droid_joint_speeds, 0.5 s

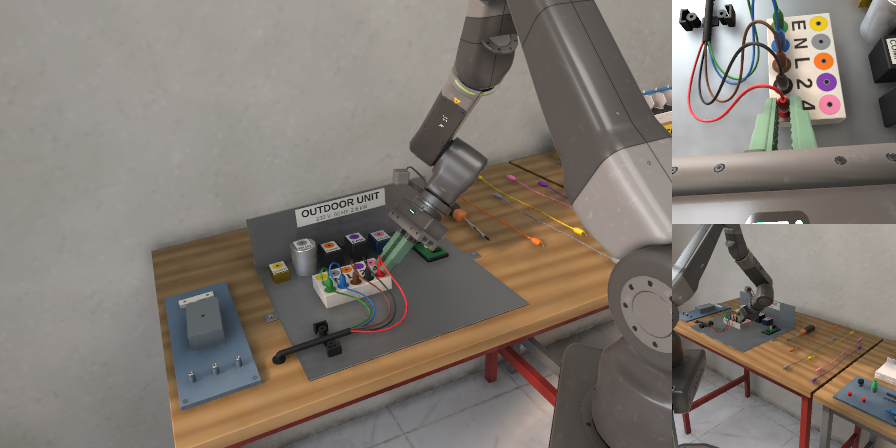R joints 44 52 85 56 60 -129, 484 -239 830, 48 53 -70, 74 -67 0, 11. Torso joints 438. Base. Camera 168 496 1333, 43 -78 -46, -89 -44 -10

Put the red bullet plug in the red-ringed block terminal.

[0.01, -0.02, 0.00, -0.01, 0.02, 0.01, 0.81, 0.000, 0.000, 0.000, 0.000]
